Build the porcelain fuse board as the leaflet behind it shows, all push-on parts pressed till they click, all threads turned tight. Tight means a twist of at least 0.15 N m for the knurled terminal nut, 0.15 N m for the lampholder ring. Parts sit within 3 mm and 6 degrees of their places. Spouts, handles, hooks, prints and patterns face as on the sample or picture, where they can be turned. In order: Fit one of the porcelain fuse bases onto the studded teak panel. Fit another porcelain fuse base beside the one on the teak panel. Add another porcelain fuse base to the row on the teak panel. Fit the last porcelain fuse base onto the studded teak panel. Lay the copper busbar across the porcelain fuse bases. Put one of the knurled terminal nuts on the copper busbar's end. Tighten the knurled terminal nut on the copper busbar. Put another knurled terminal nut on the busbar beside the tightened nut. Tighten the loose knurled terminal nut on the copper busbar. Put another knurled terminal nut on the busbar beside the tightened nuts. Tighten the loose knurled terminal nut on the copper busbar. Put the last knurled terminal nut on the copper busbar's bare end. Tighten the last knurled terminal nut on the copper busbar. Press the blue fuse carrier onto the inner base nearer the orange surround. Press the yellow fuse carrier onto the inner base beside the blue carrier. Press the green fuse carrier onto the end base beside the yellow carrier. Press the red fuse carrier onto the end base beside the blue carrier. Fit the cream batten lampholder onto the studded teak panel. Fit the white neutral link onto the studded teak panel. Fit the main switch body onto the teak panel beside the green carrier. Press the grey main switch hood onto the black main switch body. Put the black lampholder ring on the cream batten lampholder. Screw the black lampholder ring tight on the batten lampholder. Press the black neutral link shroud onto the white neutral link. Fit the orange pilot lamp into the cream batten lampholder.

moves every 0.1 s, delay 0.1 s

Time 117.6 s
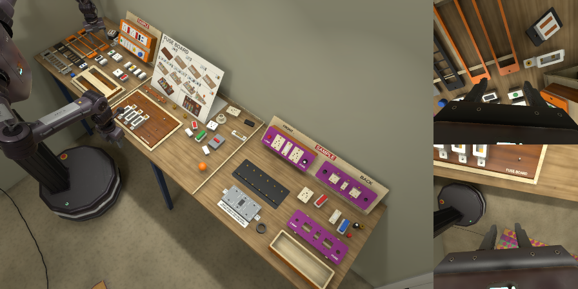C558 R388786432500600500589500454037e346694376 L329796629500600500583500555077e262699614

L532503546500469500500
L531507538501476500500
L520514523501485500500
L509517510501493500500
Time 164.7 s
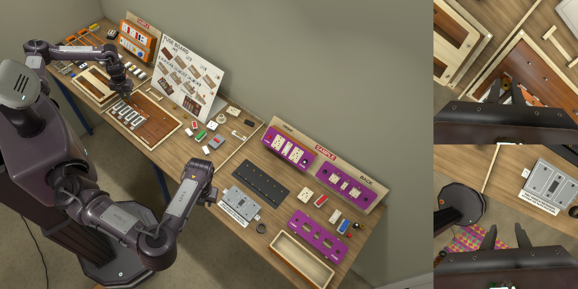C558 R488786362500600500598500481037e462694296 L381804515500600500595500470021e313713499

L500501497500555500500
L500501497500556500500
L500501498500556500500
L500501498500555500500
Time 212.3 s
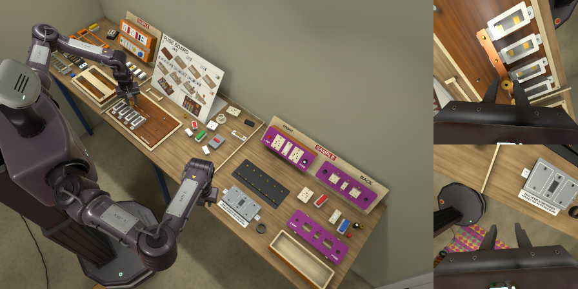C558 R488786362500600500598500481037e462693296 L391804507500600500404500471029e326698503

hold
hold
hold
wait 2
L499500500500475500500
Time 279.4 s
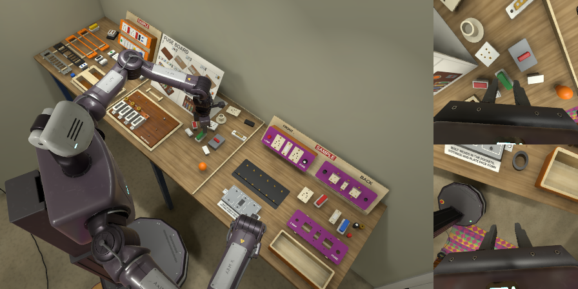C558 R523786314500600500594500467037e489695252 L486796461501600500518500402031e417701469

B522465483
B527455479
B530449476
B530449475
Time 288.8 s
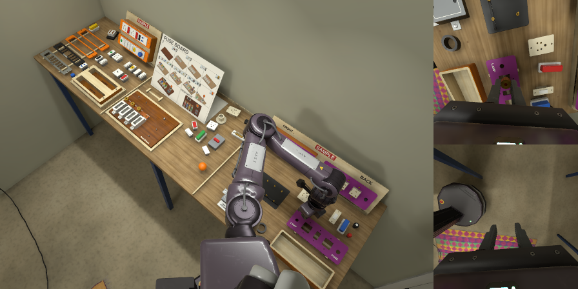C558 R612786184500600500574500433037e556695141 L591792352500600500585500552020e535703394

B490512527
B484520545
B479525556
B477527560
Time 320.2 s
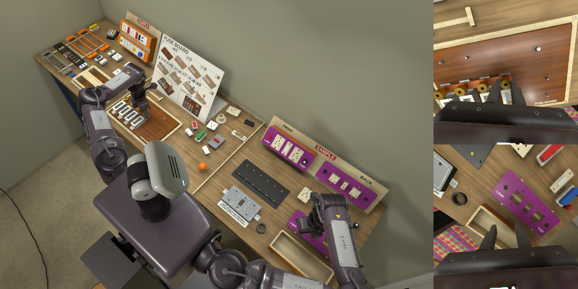C558 R586786332500600500600500507037e579695262 L409805490500600499535499406021e389705425

L500498500500551500510
L500498499500532500508
hold
hold
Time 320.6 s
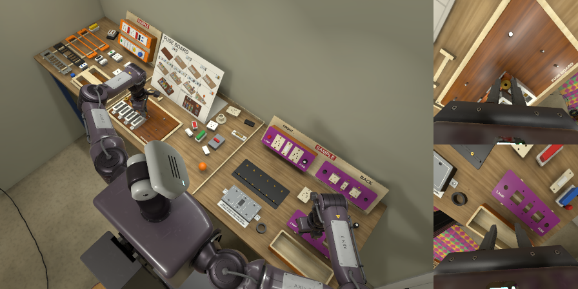C558 R586786332500600500600500507037e579695262 L409805490500600499487499401023e390703425

L500498499
hold
hold
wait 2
L500499498500475500500
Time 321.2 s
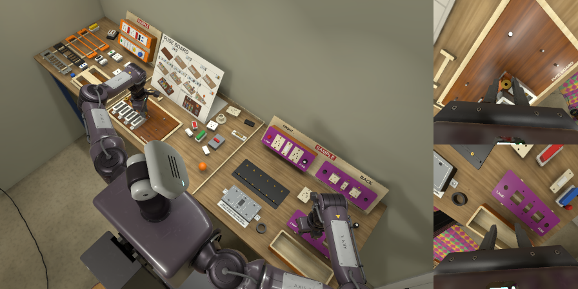C558 R586786332500600500600500507037e579695262 L409804490500600499487499401029e390703425

L500499498500450500500
L499499499500442500500
L499499499501441500500
L500499498500441500500
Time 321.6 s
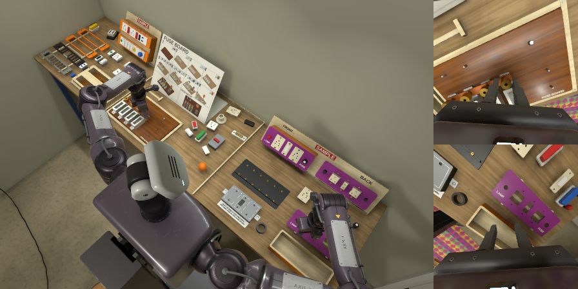C558 R586786332500600500600500507037e579695262 L409804490500600499544499410029e389704425

L500499498500441500500
L500499499500441500500
L500499499500441500500
L500498498500440500500
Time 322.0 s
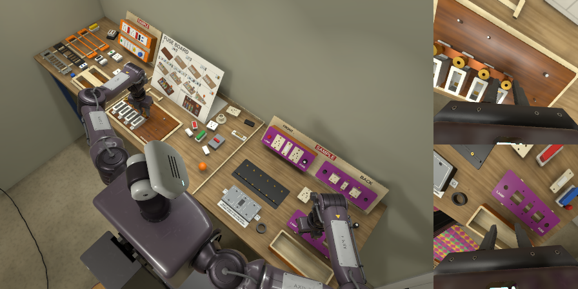C558 R586786332500600500600500507037e579695262 L409804490501600500599499490029e388707424

L499498498500440500500
L500499499500441500500e503501500
L500499499500441500500
L501499499500441500500
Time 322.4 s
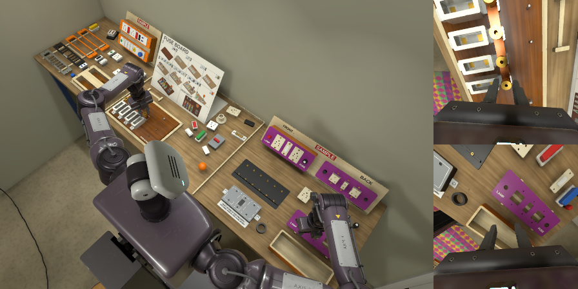C558 R586786332500600500600500507037e579695262 L408804490500600500570499571029e387708424

L499499498500440501500
L500499498500440500500
L500499499500441500500
L499499498500441500500
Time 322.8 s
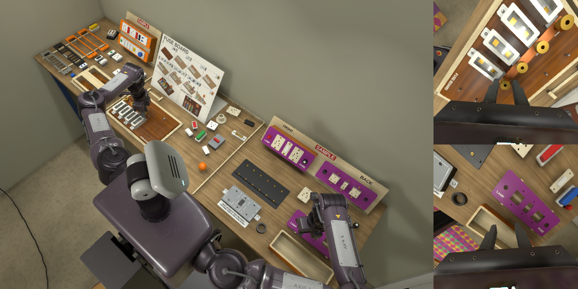C558 R586786332500600500600500507037e579695262 L409804490500600501488499599029e387710423

L500499498500441500500
L500499498500441500500e504502502
L500499498500441500500
L500498499500440500500
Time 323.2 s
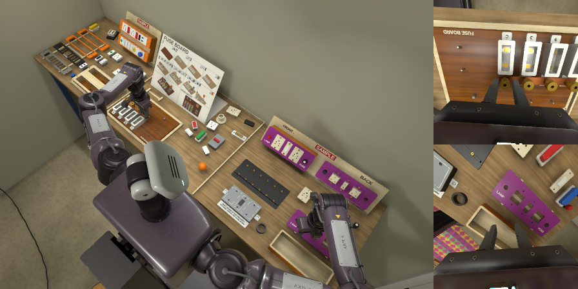C558 R586786332500600500600500507037e579695262 L409804490499600500415499553029e388711423

L500499498500440500471
L500499498500441500500
L500499499500445500500
L500499499500466500500
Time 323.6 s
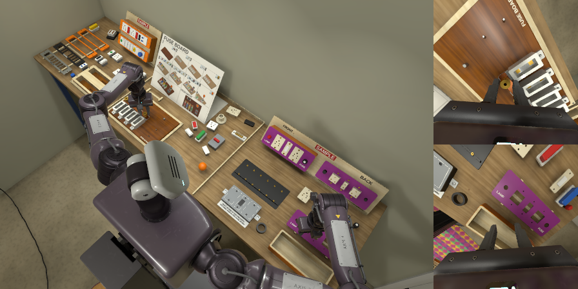C558 R586786332500600500600500507037e579695262 L409804490499600499406499467020e388713423

L499499499501487500500
hold
hold
L499499499500501500500
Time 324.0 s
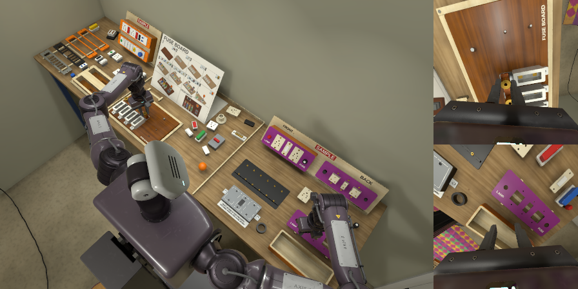C558 R586786332500600500600500507037e579695262 L409804490500600499415499448019e388714423

hold
hold
L499499499500523500500
L499499499500546500500
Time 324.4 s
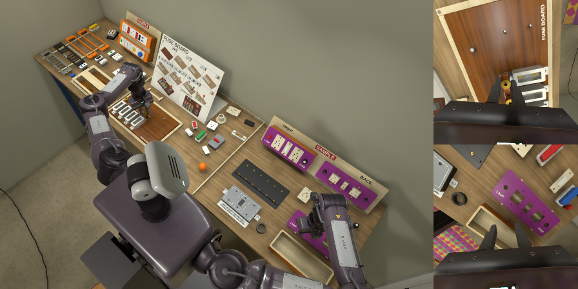C558 R586786332500600500600500507037e579695262 L409804490500600499408499460019e388713423

L499499499500555500500e503494502
L499499499500555500500
L499499499500555500500
L498499499500556500500
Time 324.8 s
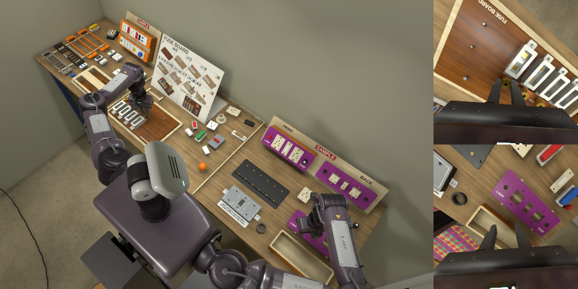C558 R586786332500600500600500507037e579695262 L409804490499600500408499540019e388711424

L498499499500555500500
L498499499500555500500
L498499499500555500500
L498499499500555500500
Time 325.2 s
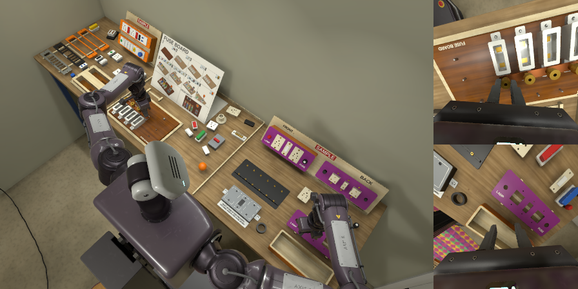C558 R586786332500600500600500507037e579695262 L409804490499600500468500595019e387710424

L498499499500555500500
L498499499500555500500
L498499500500555500500e505494503
L498499500500555500500
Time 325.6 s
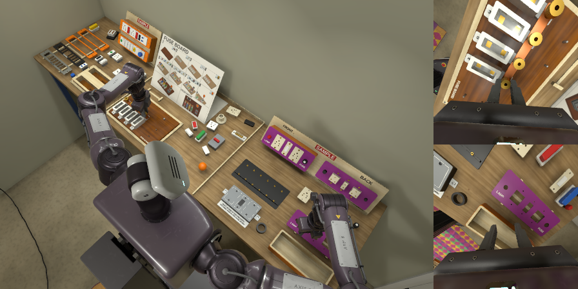C558 R586786332500600500600500507037e579695262 L409804490500600500547500588019e388709424

L498499500501556500500
L498499500501555500500
L498499500501555500500
L499498500501555500500
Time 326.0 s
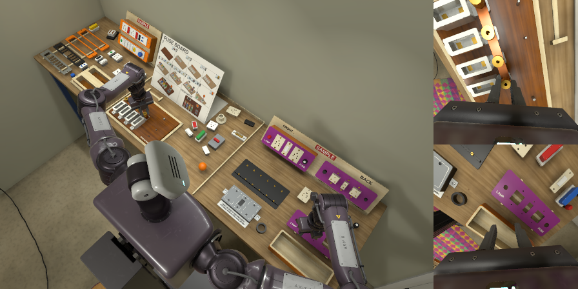C558 R586786332500600500600500507037e579695262 L409804490500600500597500524019e388707424

L499498500501555500500
L499498500501555500500
L499498500501555500500
L499498500500555500500e506495503
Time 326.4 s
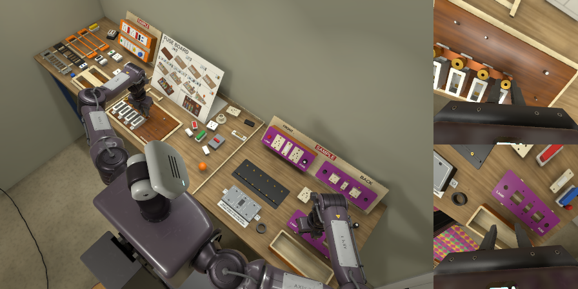C558 R586786332500600500600500507037e579695262 L409805490500600500584500445019e388706424

L499498500500555499500
L499498500500556499500
L499498500500556500500
L499498499501552500500
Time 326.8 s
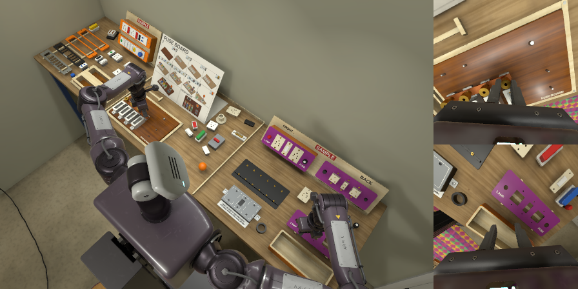C558 R586786332500600500600500507037e579695262 L409805490500600499517499401019e389704425

L499498499501533500500
L500499499500490500500
hold
hold
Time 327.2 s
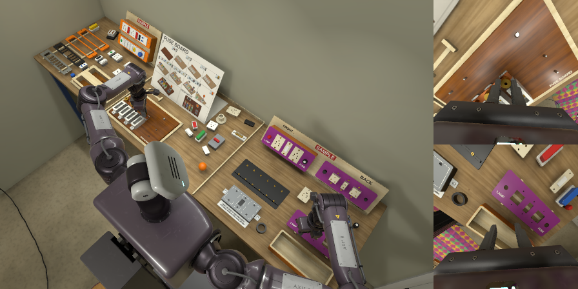C558 R586786332500600500600500507037e579695262 L408805490500600499508499400020e389704425

hold
hold
L501499499500501500510
L501499499500501500508
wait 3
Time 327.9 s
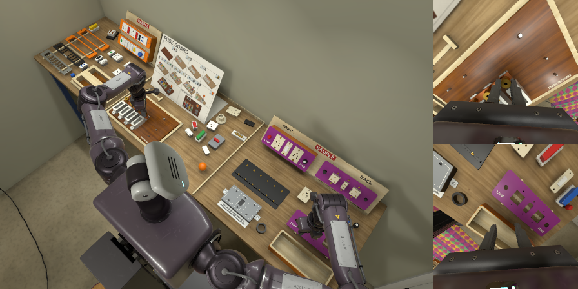C558 R586786332500600500600500507037e579695262 L409805490500600499508499400028e389704425

hold
hold
hold
R515502502500507500489 L499491498
R531506506500514500500 L502484496501499500500
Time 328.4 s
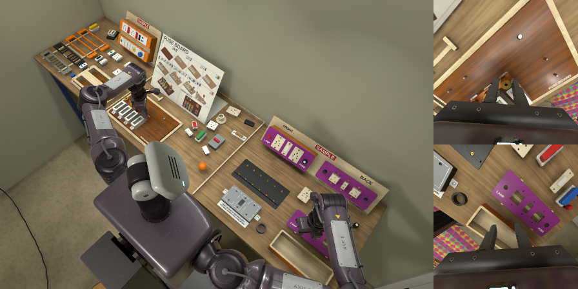C558 R587786332500600500600500506037e579695263 L409804490500600499507499400027e389704425

R545509510500520500500 L513477487501494500500
R555511512500525499500 L525475475500488500500
R559511512500527499500 L536479464500484500500
R558511513500526499500 L542486458500481500500
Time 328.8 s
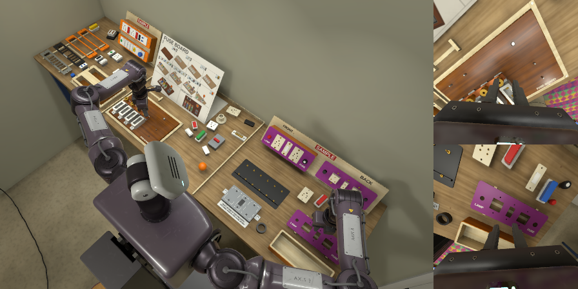C558 R608791337500600500596500473026e582697275 L416795483500600500519500402027e381702421

R555511512501525499500e501507548 L543490457500480500500
R551512512501524499500e498509552 L542492457500480500500
R538513508500518499500e497512547 L542492457499480500500
R523514505500511499500e494517535 L543491457499480499500
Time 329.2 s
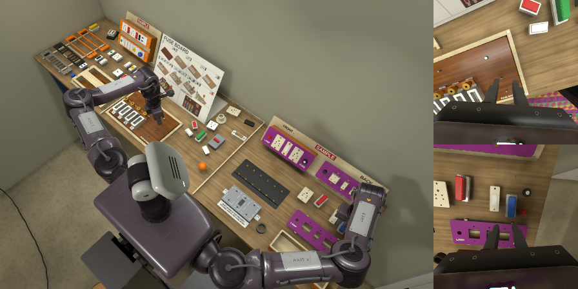C558 R631796343500600500580500440026e582701294 L435791464500600501547501412027e380701420

R511508502e497512521 L543491457500480499500
R502502499 L541490458500480500500
R499499498 L533492466499484500500e522494512
L522495477499489500500
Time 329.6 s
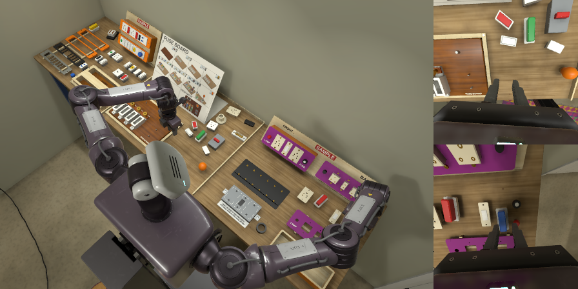C558 R635799344500600500576500436026e581703298 L453787447500600501570501429027e387700424

L511498488
hold
hold
L499499500500499499500
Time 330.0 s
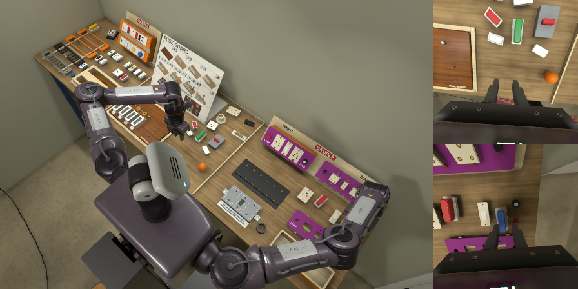C558 R636799344500600500577500436026e581703298 L458786442500600500575500434027e389699425

hold
L499499499500500500500
hold
hold
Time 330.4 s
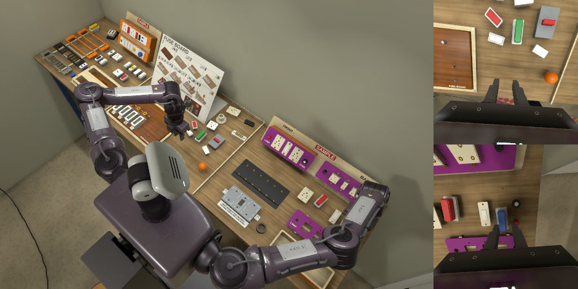C558 R636799344501600500576500436026e581703298 L458786442500600500576500434027e389699425

L499500500
R499500497500501500500 L499500501
L499500500
hold
hold
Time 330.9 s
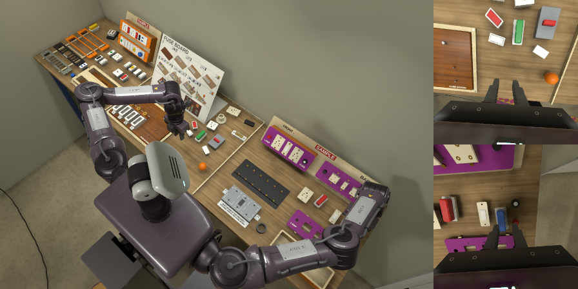C558 R636800343500600500576500435026e581703298 L458787443500600500576500434027e389699425

hold
R495502504500498500500
R493507508500497501500
R495513506
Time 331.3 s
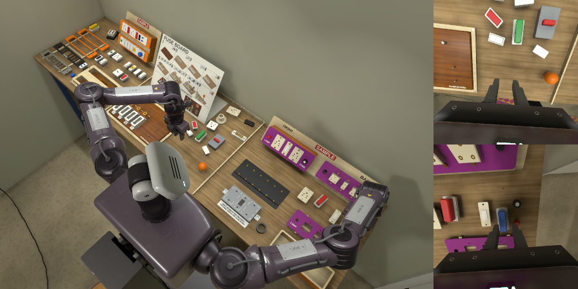C558 R634801345500600500577500437026e581704300 L458786443500600500576500434027e389699425

R497518501
R498519499
R499516498
R499509498
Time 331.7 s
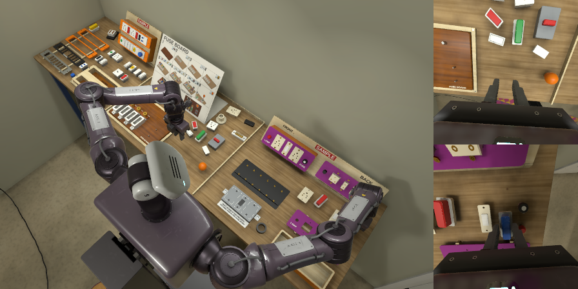C558 R634809346499600500578500437026e579709303 L458787443500600500576500434027e389700425

hold
hold
R498499499500500499474
hold
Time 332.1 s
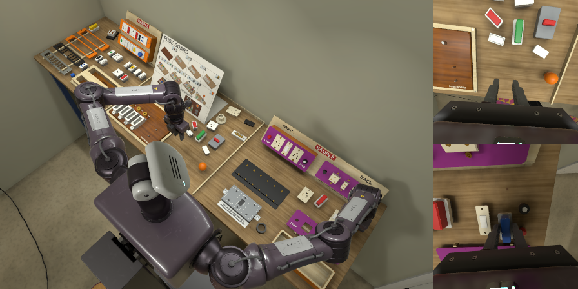C558 R634810346500600500578500437026e579710303 L458787443500600500576500434027e389699425

hold
hold
hold
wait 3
R498488499
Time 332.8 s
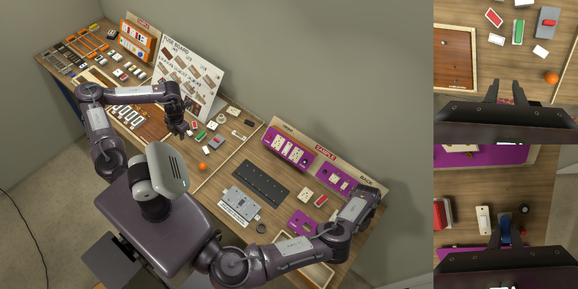C558 R634810346500600500578500437017e580710303 L458787443500600500576500434027e389699425

R498476499
R499469499501500501500
R496468499501498501500
R484467502500489500500
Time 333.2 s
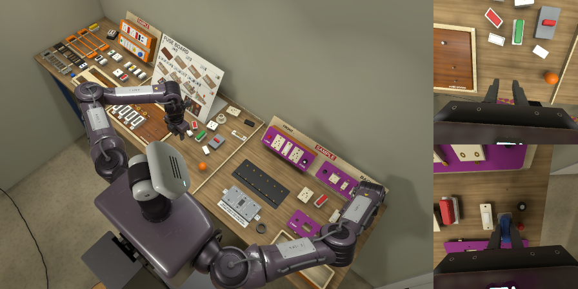C558 R634800346500600501578501437017e581703299 L458787443500600500576500434027e389700425

R470468505499479500500
R455479509500468500500e501478483
R445492512500460500500
R441499513500456500500
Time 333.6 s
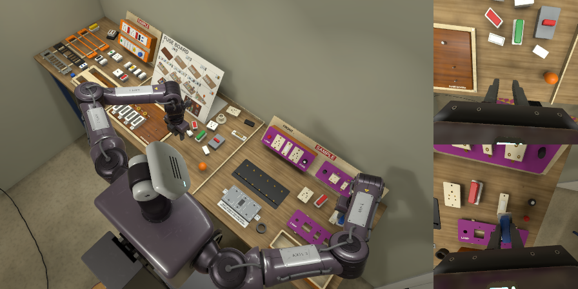C558 R620790349500600500596500471017e582694289 L458787443500600500576500434027e389700425

R441500514500456501500
R441500514500456501500
R441499514500456500500e498491511
R441498514500456500500e497490516
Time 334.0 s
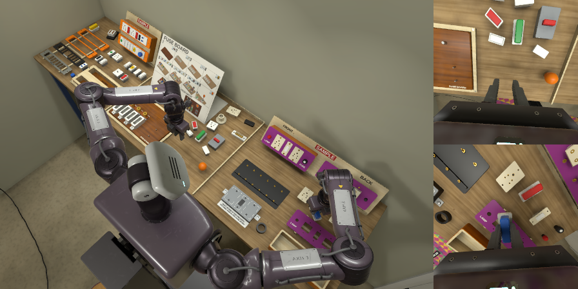C558 R594790356500600500593500537017e581691289 L458787443500600500576500434027e389699425

R441499513500457501500e496491521
R441500513500457501500
R442499513500456500500
R444499513500457500500
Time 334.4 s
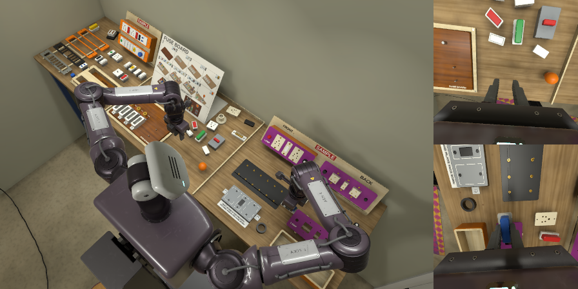C558 R568790362500600500550500587017e579687298 L458787443500600500576500434027e389700425

R447499512500460500500
R458500509500469500500e490494528
R471499506500478501500
R485499502500489501500
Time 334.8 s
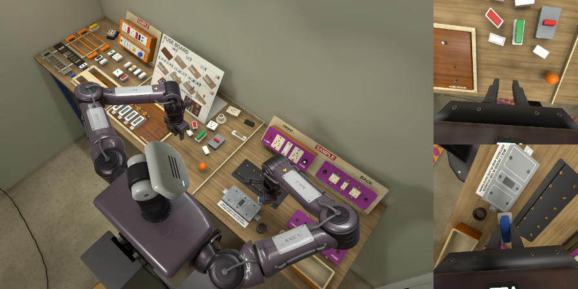C558 R548790367501600499498501600017e576685310 L457787443500600500576500434027e389700425

hold
hold
R501499499501500500500
hold
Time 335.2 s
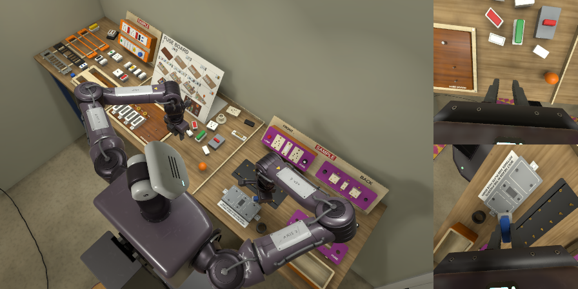C558 R546790368500600499492501600017e575685310 L458787443500600500576500434027e389700425

R500499499500500500500
hold
hold
B500502500
